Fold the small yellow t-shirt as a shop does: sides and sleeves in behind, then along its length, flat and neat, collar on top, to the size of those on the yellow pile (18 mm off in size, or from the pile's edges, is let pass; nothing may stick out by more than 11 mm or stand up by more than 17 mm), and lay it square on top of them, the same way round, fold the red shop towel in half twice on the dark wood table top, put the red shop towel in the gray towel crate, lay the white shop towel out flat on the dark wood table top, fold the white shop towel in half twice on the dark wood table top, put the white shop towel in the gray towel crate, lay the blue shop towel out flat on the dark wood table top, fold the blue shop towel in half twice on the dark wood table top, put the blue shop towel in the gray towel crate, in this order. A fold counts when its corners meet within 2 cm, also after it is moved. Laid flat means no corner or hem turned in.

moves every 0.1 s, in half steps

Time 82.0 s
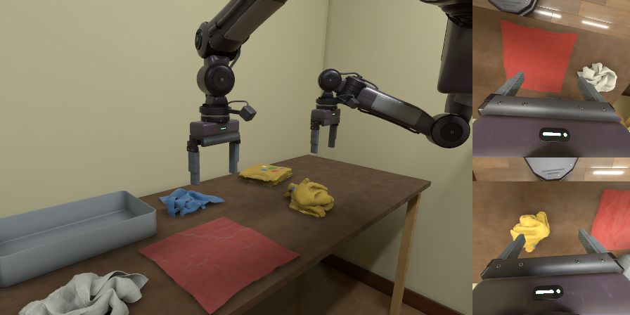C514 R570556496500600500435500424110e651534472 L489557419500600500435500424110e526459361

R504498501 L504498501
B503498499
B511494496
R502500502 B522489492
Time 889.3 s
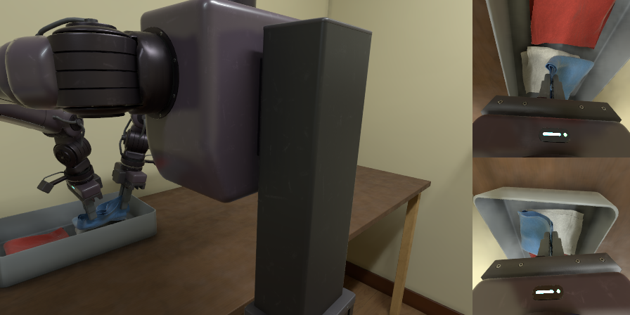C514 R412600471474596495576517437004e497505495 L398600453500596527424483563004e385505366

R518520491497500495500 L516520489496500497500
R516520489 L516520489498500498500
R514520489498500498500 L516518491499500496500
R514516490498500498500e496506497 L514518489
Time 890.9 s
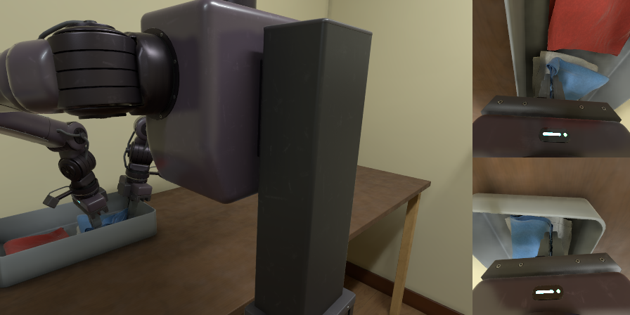C514 R418609467478597492576512436004e497509495 L403608449504597524424488564004e386510366

hold
R502502498 L502504498e502496511
R505506497 L503508496
R505510497 L505508497
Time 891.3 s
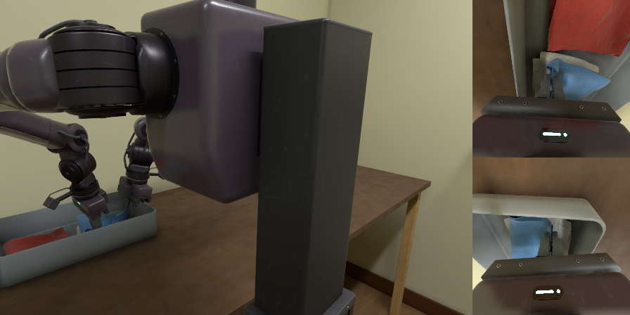C514 R418610466478597492576512436004e497509495 L403610449504597524424488564004e386509367

R505508497 L503508494
R503504496 L503504496
hold
hold
hold
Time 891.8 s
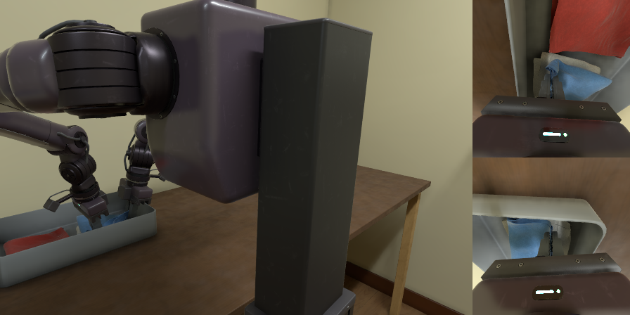C514 R418611466478597492576512436005e497510495 L403611448504597524424488564004e386510367

R504498499498500500510 L503500496498500500510
R505498497498500498513 L505498497498500498513
R505498495498500498500 L505498495498500498500
R505498495498500498514 L505498495498500498522
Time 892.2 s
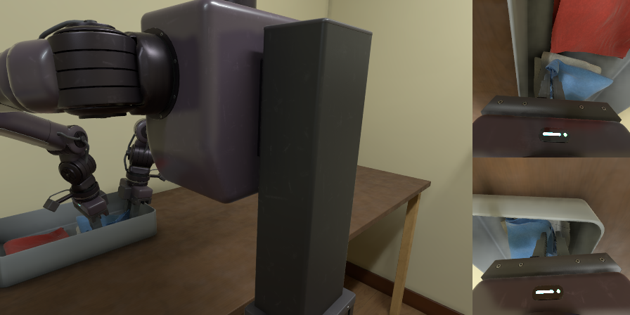C514 R419611466479597491576511436024e497510495 L404611448505597523424489564012e386510366

R505498495498500498500 L505498495498500498500
R505498497498500498500 L505498497498500498500
hold
R502498498
hold
L502498498
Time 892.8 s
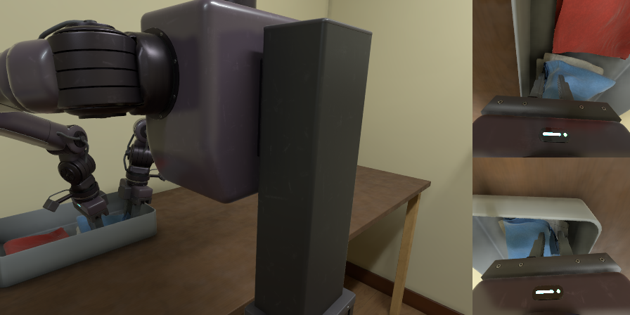C514 R419611465480597490576509436026e496510495 L404610447507597522424491564026e386510367

hold
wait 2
R504496499 L502496498498500500500
R507492497498502500500 L502492498498502500500
R507488495498504498500 L504488499498504498500
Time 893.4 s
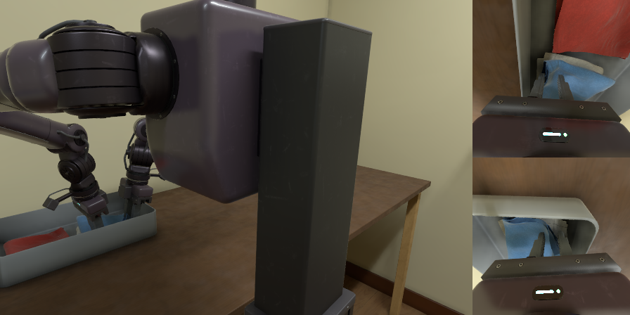C514 R420610465480597489576508435026e497510495 L404610447508598521424492565026e386509367

R507486493498506498500 L505484497498506498500
R507484493496506497500 L503482496498506498500
R507482495496506497500 L505482497498504498500
R505480497 L504482499498504498500
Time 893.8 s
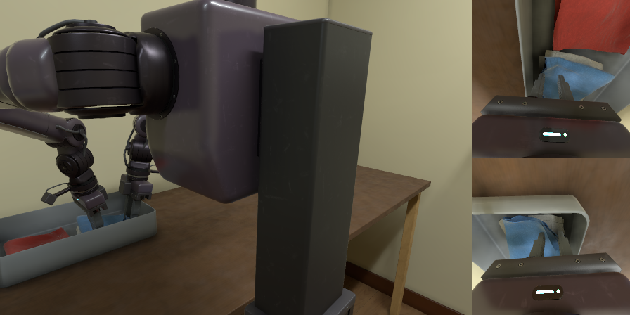C514 R420606464482598488573505432026e497509495 L405606447510598519427494568026e386507366

R505480497498502498500 L502480498
R505480497 L502478498498502500500
R502478498 L502478498498502500500
R502476500500502500500 L502476498
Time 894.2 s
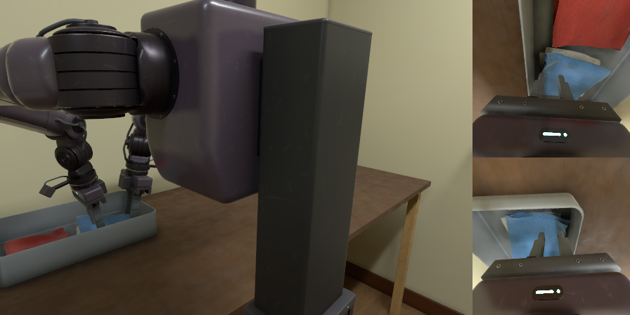C514 R421602463483598488572504431026e498507496 L405602446511598518428496569026e385505366

R504474501498502500503 L500474498498500498503
R504470503 L498470500
R503470507500500498504 L494468499500500500504
R502472509 L494472499
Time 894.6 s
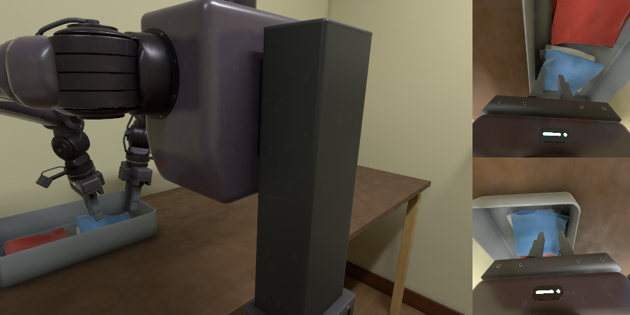C514 R421596465483598488572503431030e499504497 L404595446512598518428497569030e385503365

R503478507 L494480497
hold
L500496500
hold
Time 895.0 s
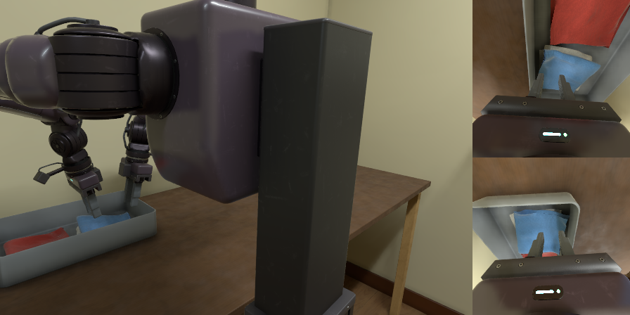C514 R421594465484598487572503431030e499503497 L403594446512598517428497569030e385502364

L502498498
hold
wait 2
R511478498502500502506e505484505 L503480493500500502505
R519456498502500502517 L503458484502500502517
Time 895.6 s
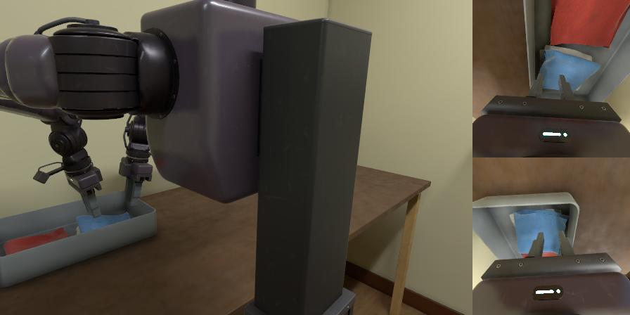C514 R422592465483598488572504431030e500501497 L403592446512598517428497569030e385501364

R529438495502500502500 L507438473504500503500
R538430491504500503518 L510430461504500503522e496466456
R545438486503500505500 L513438452502500502500
R552454486 L517452446502500502513
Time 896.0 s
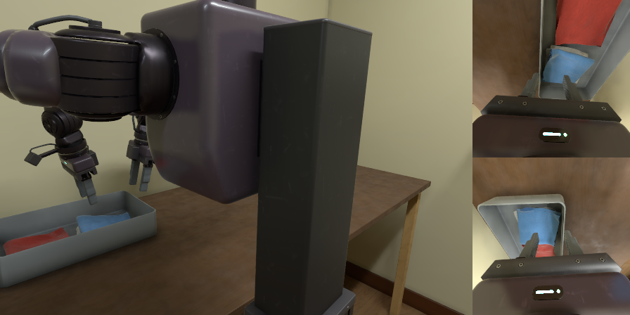C514 R429579463480598490572507431052e508495501 L405579438510598520428493569052e384494353

R558464483502500500500 L520464441502500502500
R563470478502500500505e540482512 L523470435
R571474471e546484513 L528474428500502502500
R578476466500500502500e547492509 L533476423502502502505
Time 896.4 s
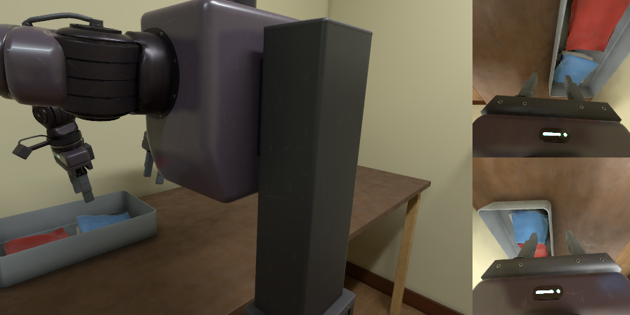C514 R443572459479597491572509431057e518491504 L409572424508597521428491569054e384492339

R584480463502500502500e551494510 L537480415
R587486462502500500503 L539486414
R574492467 L535492425500500500500
R554496476500500500500 L525496444
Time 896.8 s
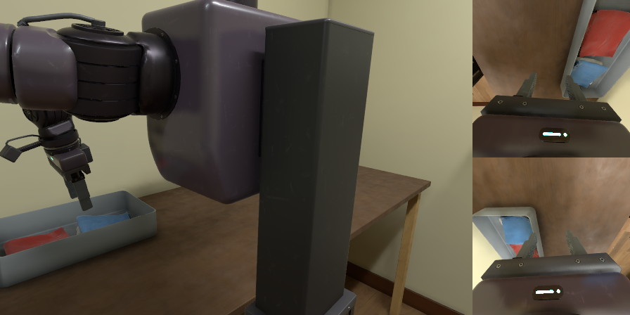C514 R460569451478597492571511431060e528490505 L417569406507597522429490569059e389494322

R529500487 L514500472500500500500
L505500493
hold
R502500500
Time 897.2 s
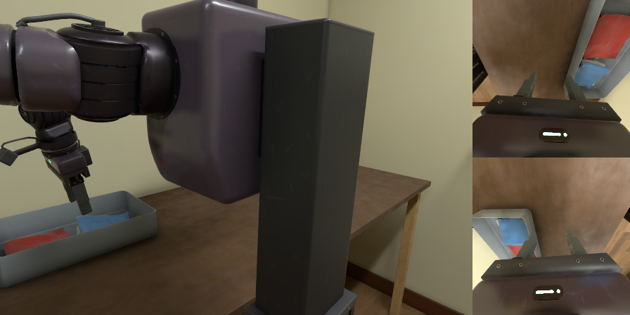C514 R463569450478597492571510431060e530491506 L418569402507597522429490569059e391495318

L502498498
hold
hold
hold
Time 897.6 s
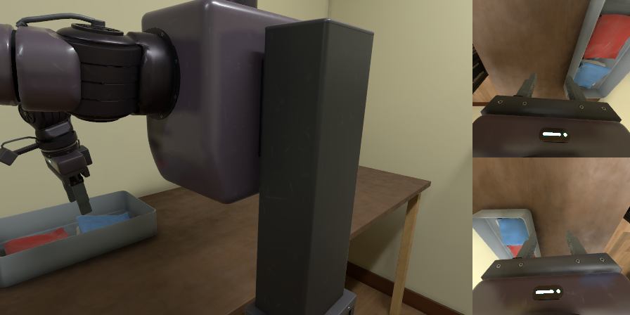C514 R464569449478597492571510431060e530491506 L418569402507597522429490569059e391495318

hold
hold
hold
hold
